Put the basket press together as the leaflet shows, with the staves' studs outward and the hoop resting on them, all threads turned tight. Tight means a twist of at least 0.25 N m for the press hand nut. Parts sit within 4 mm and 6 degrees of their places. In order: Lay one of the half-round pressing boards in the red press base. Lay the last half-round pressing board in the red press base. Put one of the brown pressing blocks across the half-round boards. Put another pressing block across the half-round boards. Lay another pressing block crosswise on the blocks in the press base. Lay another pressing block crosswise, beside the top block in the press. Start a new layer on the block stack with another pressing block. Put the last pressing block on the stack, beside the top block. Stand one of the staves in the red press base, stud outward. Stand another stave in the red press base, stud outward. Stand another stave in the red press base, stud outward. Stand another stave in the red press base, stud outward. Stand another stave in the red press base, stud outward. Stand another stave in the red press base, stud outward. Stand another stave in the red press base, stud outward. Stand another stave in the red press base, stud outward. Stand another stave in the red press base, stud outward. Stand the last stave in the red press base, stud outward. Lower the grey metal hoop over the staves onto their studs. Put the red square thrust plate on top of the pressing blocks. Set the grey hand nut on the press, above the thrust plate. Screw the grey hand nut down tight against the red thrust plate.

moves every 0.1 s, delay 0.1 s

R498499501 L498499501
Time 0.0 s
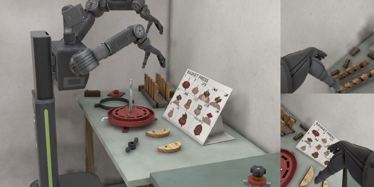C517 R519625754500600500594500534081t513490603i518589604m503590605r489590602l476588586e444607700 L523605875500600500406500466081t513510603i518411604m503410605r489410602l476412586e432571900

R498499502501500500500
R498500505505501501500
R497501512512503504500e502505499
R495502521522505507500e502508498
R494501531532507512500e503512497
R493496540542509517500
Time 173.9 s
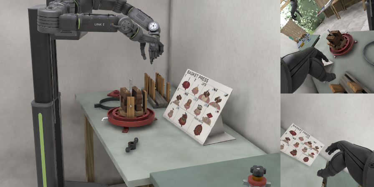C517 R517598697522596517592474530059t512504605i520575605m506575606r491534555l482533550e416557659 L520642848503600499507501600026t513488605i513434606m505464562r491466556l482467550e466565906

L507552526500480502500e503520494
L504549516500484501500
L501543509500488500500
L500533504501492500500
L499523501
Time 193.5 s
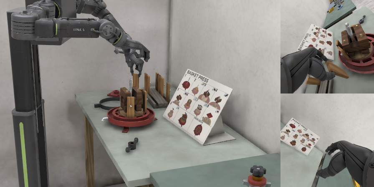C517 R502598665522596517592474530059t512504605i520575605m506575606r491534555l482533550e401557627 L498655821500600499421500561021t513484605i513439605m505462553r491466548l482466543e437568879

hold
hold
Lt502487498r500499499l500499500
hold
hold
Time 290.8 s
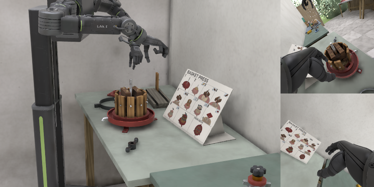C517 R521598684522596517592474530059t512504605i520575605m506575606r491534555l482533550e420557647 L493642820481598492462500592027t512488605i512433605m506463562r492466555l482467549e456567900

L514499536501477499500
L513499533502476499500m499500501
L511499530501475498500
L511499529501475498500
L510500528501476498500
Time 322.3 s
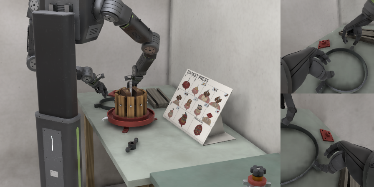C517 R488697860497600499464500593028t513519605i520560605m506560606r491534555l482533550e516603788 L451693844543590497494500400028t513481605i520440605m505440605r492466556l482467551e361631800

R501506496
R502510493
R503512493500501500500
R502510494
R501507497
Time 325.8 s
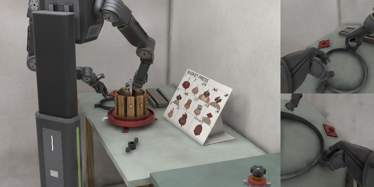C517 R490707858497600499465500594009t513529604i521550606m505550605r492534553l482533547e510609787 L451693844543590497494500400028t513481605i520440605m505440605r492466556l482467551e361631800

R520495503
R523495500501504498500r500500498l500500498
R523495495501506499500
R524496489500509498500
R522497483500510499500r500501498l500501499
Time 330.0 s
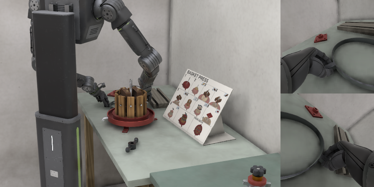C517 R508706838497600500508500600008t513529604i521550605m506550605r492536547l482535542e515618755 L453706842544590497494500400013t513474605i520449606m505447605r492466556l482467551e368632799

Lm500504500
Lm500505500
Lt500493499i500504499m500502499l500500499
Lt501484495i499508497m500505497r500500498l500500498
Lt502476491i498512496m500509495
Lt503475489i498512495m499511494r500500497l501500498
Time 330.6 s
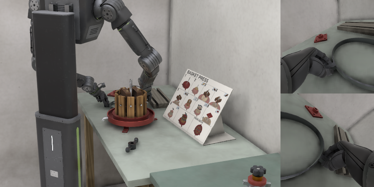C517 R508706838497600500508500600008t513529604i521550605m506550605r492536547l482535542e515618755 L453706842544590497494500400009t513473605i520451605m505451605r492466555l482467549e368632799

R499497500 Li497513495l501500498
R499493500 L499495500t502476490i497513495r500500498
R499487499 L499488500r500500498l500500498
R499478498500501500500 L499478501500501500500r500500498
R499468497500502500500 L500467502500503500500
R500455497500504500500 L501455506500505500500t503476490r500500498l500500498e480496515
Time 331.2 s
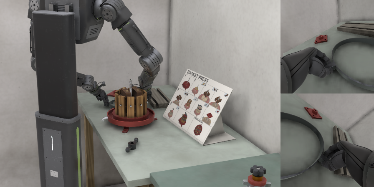C517 R508704838496600500508500600008t513529604i521550605m506550606r492536547l482535542e517617753 L453705842544590497494500400009t512472604i520451606m504451605r492466551l482467546e367632799

R501446498500506500500 L502446509500506500500e479494522
R502440500500508500500 L504440514500507500500e482493529
R503438503500509500500 L505438519500508500500r500499498l500499499e486491534
R505438506500509500500 L508438523500510499500e492490538
R507439510500509500500 L510440527500510500500e497488541
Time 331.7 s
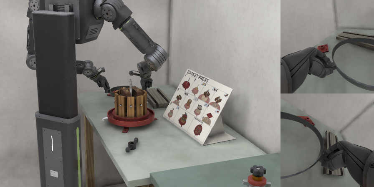C517 R509682837497600500517500599008t513529604i521550605m506550606r492536547l482535542e523612746 L454682846543590493486500401009t512472604i520451606m504451605r492466549l482467544e359630807

R509442514500509500500 L513443532501510500500e504487544
R510445518500510500500 L515445536501510500500
R512450522500510500500 L518449541500510500500m500510495r499499499l500499499
R513453526501509500500 L519452544500510499500
R515457530500509500500e505492529 L521457547500509499500
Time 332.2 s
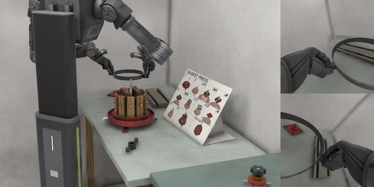C517 R512659844497600501530500595008t513529604i521550605m506550606r492536547l482535542e528607748 L460659860542590488472500404009t512472604i520451606m504451605r492465547l482466543e360625825

R517461534500508500500 L522461550500509499500
R518467538500508500500 L524466552500508500500
R518473539501507500500 L524472552500507500500
R515482532501505500500 L520481542501505500500
R511491522501504500500 L513490529
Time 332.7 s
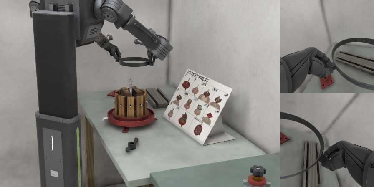C517 R520645858496600501541500591008t513529604i521550605m506550606r492536547l482535542e528604762 L469645881540590482460499408009t512472604i520451606m504451605r491465547l482465543e371615842

R505497512 L507497515
R502500505 L503500507
R500501501 L500502502
R499502500 L499502501500501500500
L499502500
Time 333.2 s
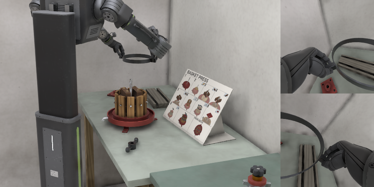C517 R523643864496600502544500590008t513529604i521550605m506550606r492536547l482535542e527604768 L473643889540590482457500410009t512472604i520451606m504451605r491465547l482465543e376612846

R499501500 L499501500
hold
hold
Li498514494r500499500
hold
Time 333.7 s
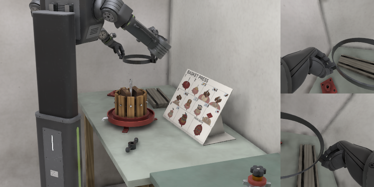C517 R523644865496600502544500590008t513529604i521550605m506550606r492536547l482535542e527604768 L473644889539590481457500410009t512472604i520451606m504451605r491465547l482465543e376612846

hold
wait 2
Le499498503
L499498498
hold
hold
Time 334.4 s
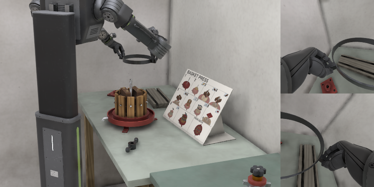C517 R523644865496600502544500590008t513529604i521550605m506550606r492536547l482535542e527604768 L473644889539590481457500410008t513472604i521452605m504451605r491464547l482465543e376612846

hold
hold
B499501494
Lt503476490i496515494 B497503484
B495505472
B493507461
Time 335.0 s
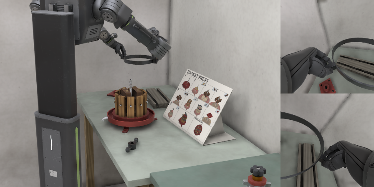C517 R525644861496600502547500588008t513529604i521550605m506550606r492536547l482535542e526604765 L476644887539590480454500411009t513473604i521452606m504451605r491464547l482465543e377612847

B492510450
L498499498 B490512441
B489513433
B488514427
B487515422
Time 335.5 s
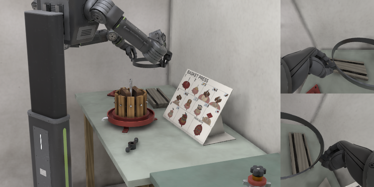C517 R537644835497600503564500577008t513529604i521550605m506550606r492536547l482535542e520604743 L494644870534590472437500422008t513473604i521452606m504451605r491464547l482465543e388612851

B487515420
Li496515493m501509496 B487515419
B487516419
Rt504523490i497488495 B487515422
B488514427
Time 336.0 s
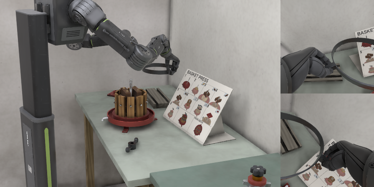C517 R545644794498600504583500555008t513529604i521550605m506550606r492536547l482535542e502604711 L514644840524590464417500444009t512472604i518452605m506451605r491464547l482465543e406612853

B489513433
B490512440
B491510449
B493507459
B495505470
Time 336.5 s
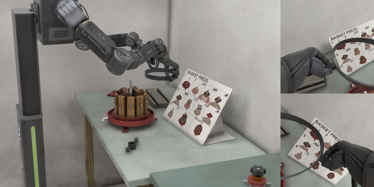C517 R542644763499600504593500536008t513529604i520550605m506550606r492536547l482535542e481604691 L522644815516590459407500463008t512472604i517452605m506451605r491464547l482465543e421612850

B497503482
hold
hold
hold
hold
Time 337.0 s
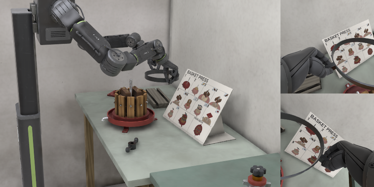C517 R541644757499600504595500532008t513529604i520550605m506550606r492536547l482535542e475604686 L523644809514590459405500468008t512472604i517452605m506451605r491464547l482465543e425612849

hold
R498493500 L498493500
R498486499 L498486500
R498474498 L498475499
R497464496 L497465496
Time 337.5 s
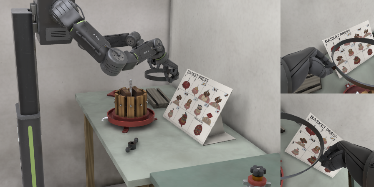C517 R541642757499600504595500532008t513529604i520550605m506550606r492536547l482535542e475604686 L523642809514590459405500468009t512472604i517452605m506451605r491464547l482465543e425612849

R493452491e512474484 L493453491
R488445484e514460473 L488446484
R480447476e511450462 L481447476
R473456469e502448455 L473456469500501500500e510486508
R464473467e492453454 L465473468e505485515
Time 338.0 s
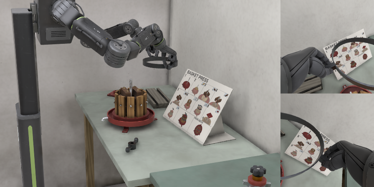C517 R537623752500600504595499532008t513529604i520550605m506550606r492536547l482535542e479593678 L520623804514590459405500467008t512472604i517452605m506451605r491464547l482465543e428608851

R457490470500501501500e484465458 L458490471e498484521
R449509479e480481467 L451509480e487486527
R445523490e480496477 L445524491499501501500e476492529
R444533504e485510490 L444535504e462499530
R446539515e492521503 L446541516e452505528
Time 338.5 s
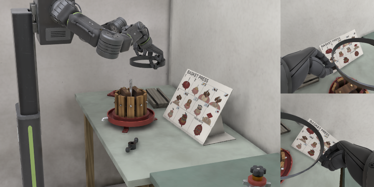C517 R519623742500600504595499531008t513529604i520550605m506550606r492536547l482535542e473580661 L502623794515590459405501468008t512472604i517452605m506451605r491464547l482465543e425603859

R450542525 L451543526
R456543531 L456544531
R467540528 L467541528
R478537520 L478538520
R489540511 L489540511
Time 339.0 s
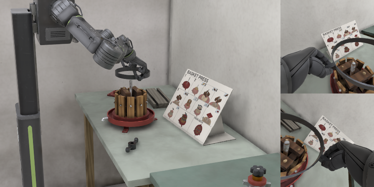C517 R501640752499600504595500531008t513529604i520550605m506550606r492536547l482535542e471592666 L484640804514590458405500468008t512472604i517452605m506451605r491464547l482465543e404605869

R495544504500501500500 L495544504
R498543500 L498544500
R498537499e494511506 L498538499
R498527500500500500500 L498528500
R499518500 L498518500
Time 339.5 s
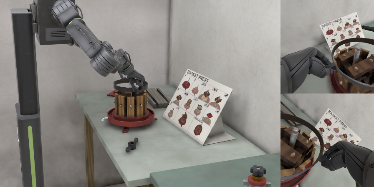C517 R500657753499600504595500530008t513529604i520550605m506550606r492536547l482535542e467600670 L483657806513590458405500469008t512472604i517452605m506451605r491464547l482465543e398609867

R499510500 L498510500
L499504500
Rt502523490
hold
Lt505476490i500514494m498510495
hold
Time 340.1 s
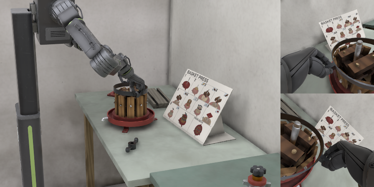C517 R500661753499600503595500530008t513529604i520550605m506550606r492536547l482535542e467601671 L483661806513590458405500469008t512472604i517452605m506451605r491464547l482465543e397610866

R499500500
R499501501501500499500 L499500501501500499500i498513494m500509496
R500503502501499499500 L499501502
R500503503502499498500 L499502502501500498500
R500504503 L499503502
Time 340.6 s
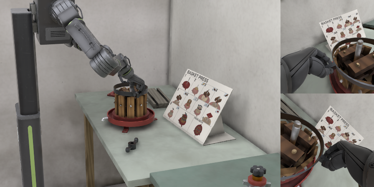C517 R500662754499600504595499531008t512529604i520550605m506550606r492536547l482535542e466602671 L483662806514590459405500469009t513473605i521452605m505451605r491464547l482465543e397610866

R499505502 L499504501501500499500
R499505501 L498505500
R498506500 L499506499
R498506500 L499506499
R498506500 L499506500
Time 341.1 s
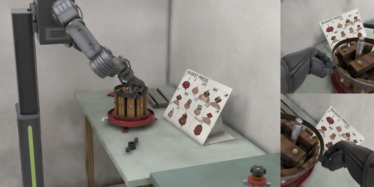C517 R500664754501600505595498531008t512529604i520550605m506550605r492536547l482535542e466603671 L483664807515590460405502468009t513473605i521452605m505451605r491464547l482465543e396611865

R499506500 L499505500
R499506500 L499505500
R499506500 L499506499
R499505500 L499506499
R499505500 L499506499
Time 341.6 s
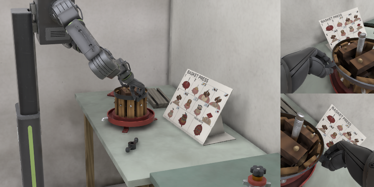C517 R500667754501600505595498531008t512529604i520550605m506550605r492536547l482535542e465604672 L483667807515590460405502468009t513473605i521452605m505451605r491464547l482465543e396612864

R499506500 L498506500
R499506500 L498506500
R498506500 L499506500
R498505500 L499506500
R499506500 L499506500
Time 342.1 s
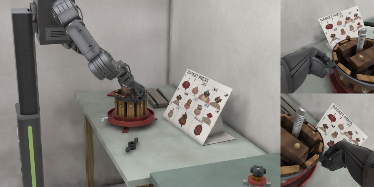C517 R500670754501600505595498531008t512529604i520550605m506550605r492536547l482535542e464605673 L483670807515590460405502468009t513473605i521452605m505451605r491464547l482465543e396613863

R499506500t504523490m499488493 L499506500
R499506500 L499505499
R499505500 L499506500
R499505500 L499506499
R499504500 L499505500
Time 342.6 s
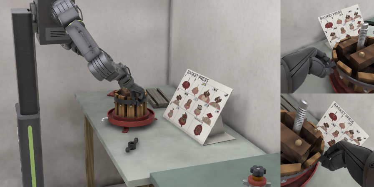C517 R500673754500600505595498531008t513529604i520550605m506550605r492536547l482535542e464606673 L483672807515590460405502469009t513473605i521452605m505451605r491464547l482465543e396614862

hold
hold
hold
R499500500t503518493i498491497m499491496 L499500499t503482493i497510496m500506497
Rt501506498i499497499m500497499 Lt501494498i499503499m500502499
Rt500499500i500501500m500501500 Lt500501500i500499500m500499500
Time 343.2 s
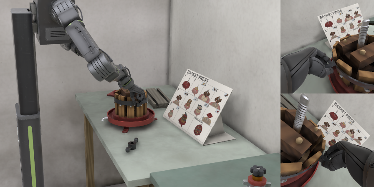C517 R500674754500600505595498531008t513529604i520550605m506550605r492536547l482535542e463607674 L483674807515590460405502468009t513473605i521452605m505451605r491464547l482465543e396615861

Rt500499500i500501500m500501500 Lt500501500i501499500m500499500
Rt500499500i500502500m500502500 L499499500t500501500i500498500m500498500
Rt500498500i500502500m500502500 Lt500502500i500498500m500498500
Rt500495500i500505500m500505500r500499501l500499501 Lt500505500i500494500m500494500r500501501l500500501
Ri500505500r500498503 Li500494500m500494500
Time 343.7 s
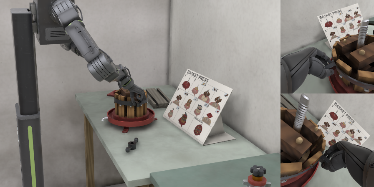C517 R500674754501600505595498531015t512525605i520553605m506553605r492536547l482535543e463607674 L483674807515590460405502469015t513476605i521448605m505448605r491464547l482465543e396615861

Rr500499505l501498504 Lt500502500i499496500r500501505l501502504
Rl500499503 Li499498500r500501504l501503504
R499498500r500500502l500500504 L499499500l501501504
R499494500r500500502l500500503 L499494500r500501503l500500503
R499487500l501499503 L499488500
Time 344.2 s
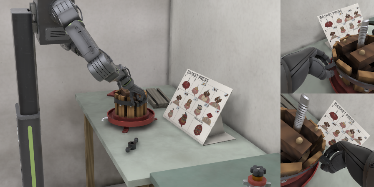C517 R500674754501600505595498531023t512521605i520557605m506557605r492534552l482533547e463607674 L483674807515590460405502469024t513479605i520443605m505443605r491466552l482467548e396615861

R499476500500499500500r500500502e507489494 L498481501500499500500r500500502
R499464499500498499500r500500502e509484490 L498476503r500500502l500500501
R500451497501496498500e510477485 L497475509501498500500
R502441495502494497500r500500501e510472481 L496476517502497501500
R505435492502492496500 L492479533504496501500
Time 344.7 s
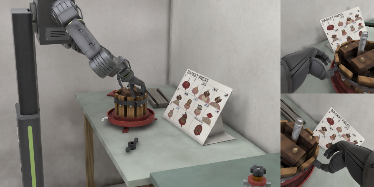C517 R500661754502600506594496534023t512521605i520557605m506557605r492534555l482532550e466602671 L482666808516591461406502467024t513479605i520443605m505443605r491467555l482467550e395612864

R507432489503490496500 L489483548505494502500e487473527
R511432485503490496500 L487488560506493503500
R513433481503489495500 L486493565507492503500
R517436477504489495500 L486497566507491504500
R520438473504488495500 L486501566508490504500
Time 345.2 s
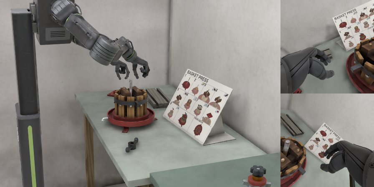C517 R505634749507599511588489546023t512521605i520557605m506557605r492534555l482532550e468586660 L478661830516594469409502459024t513479605i520443605m505443605r491467555l482467550e390602874

R524441469504489495500 L486504566508490504500
R527444466504489495500 L486507566508490504500
R530448463504489496500 L486510566508489505500
R532451460505490496500 L486512566508489506500e493484508
R535455457505491497500 L486515565508489506500e496487506
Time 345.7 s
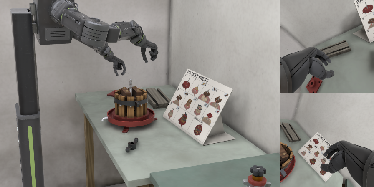C517 R516611736511598517579481559023t512521605i520557605m506557605r492534555l482532550e461566648 L472663857513597481416501446024t513479605i520443605m505443605r491467555l482467550e382592880

R535460456504492497500 L487518564508490506500e499491504
R531470462503494497500 L487522562508490506500e501498501
R523481470503495498500 L488526561507490505500e504503499
R514492482 L488531558507490505500
R506498490 L489537553506491505500
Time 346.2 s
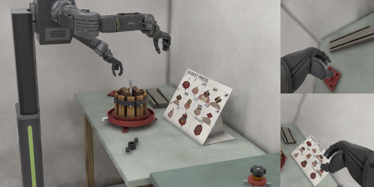C517 R529598721512596524572475565023t512521605i520557605m506557605r492534555l482532550e454557643 L467672884507599492424500434024t513479605i520443605m505443605r491467555l482467550e381589881

R502501496 L491541542505492505500
R500503498 L493543532505494504500
L495540519504495503500
L497535510503497502500
L498526503
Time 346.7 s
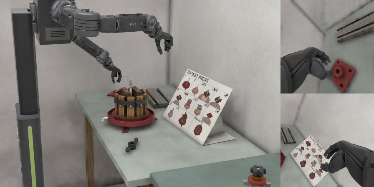C517 R531598719512596524571475565023t512521605i520557605m506557605r492534555l482532550e454557643 L463689900501600499431500427024t513479605i520443605m505443605r491467555l482467550e387597877

R498500500 L499518500501499501500
hold
L499504500
hold
hold
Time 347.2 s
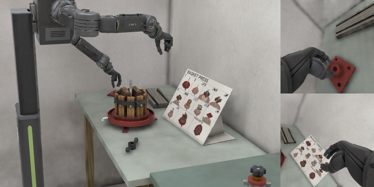C517 R530599719512596524571475565023t512521605i520557605m506557605r492534555l482532550e454557643 L463695900500600500432500426024t513479605i520443605m505443605r491467555l482467550e390602874

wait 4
L500499499
hold
hold
hold
L499500500t500502500i500498500m500497500
Lt500508500i500492500m500492500
Lt500513500i500487500m500487500
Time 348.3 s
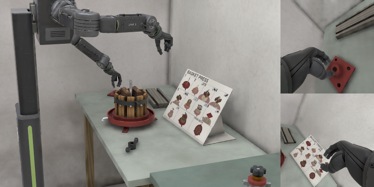C517 R530599719512596524571475565023t512521605i520557605m506557605r492534555l482532550e454557643 L463695900500600500432500426025t513479605i520442605m505442605r491467555l482467550e390602874

Lt500511500i500489500m500489500
hold
hold
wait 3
L500502500
L500506500
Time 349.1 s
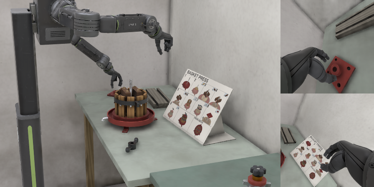C517 R530599719512596524571475565023t512521605i520557605m506557605r492534555l482532550e454557643 L463695900500600500432500427051t513493605i520429606m505429605r491467555l482467550e390603873

L500513500
L500518501
L499521500
L499520500
L499517500
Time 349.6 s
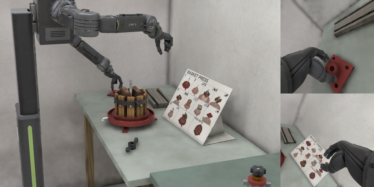C517 R530599719512596524571475565023t512521605i520557605m506557605r492534555l482532550e454557643 L464700900500600500432500427051t513493605i520429606m505429605r491467555l482467550e393606870

L499512500
hold
hold
L499500500
hold
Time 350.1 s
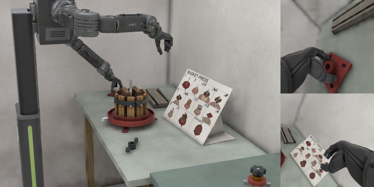C517 R530599719512596524571475565023t512521605i520557605m506557605r492534555l482532550e454557643 L464705900500600500432500427051t513493605i520429606m505429605r491467555l482467550e396609867

hold
Lt500496500i500505500m500505500
hold
Lt500496500i500505500m500505500
Lt500496500i500505500m500505500
Lt500496500i500505500m500505500
Lt500496500i500506500m500505500
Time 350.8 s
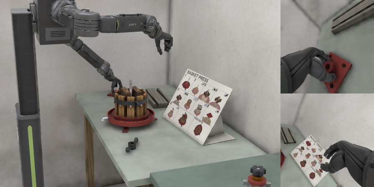C517 R530599719512596524571475565023t512521605i520557605m506557605r492534555l482532550e454557643 L464705900500600500432500426041t513488605i520435606m505435605r491467555l482467550e396609867

Lt500496500i500506500m500505500
Lt500495500i500506500m500505500
Lt500495500i500506500m500505500
Lt500494499i499504499m500503499
Lt501482496i498509497m500507497r500499498l501500498
Lt502472491i498514496m499512495r500500497
L499497500t503470489i498515495m499513494
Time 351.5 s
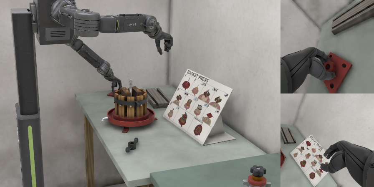C517 R530599719512596524571475565023t512521605i520557605m506557605r492534555l482532550e454557643 L464705900500600500432500426029t513483605i520442606m505441605r491466555l482467549e396609867

L499491500t503469489i498517495m500515494r500500498l501500498
L500481498r500500498
R499499500500500499500 L500468495r500500498l500500498e485480520
R498499499 L502456487r500500498l500500498
L503448477
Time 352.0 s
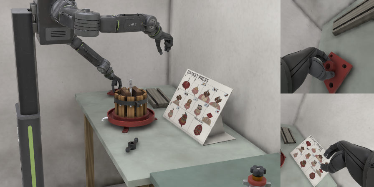C517 R531599719512596524571475566023t512521605i520557605m506557605r492534555l482532550e454557643 L464701900500600500432500426027t512482605i521442606m506442605r492467551l483467546e393607870

L506441466r500500498l500500498
L508441458
L510443452
L510447448t505470489i497517494r500499499l500499499
L511450445500501499500e504493504
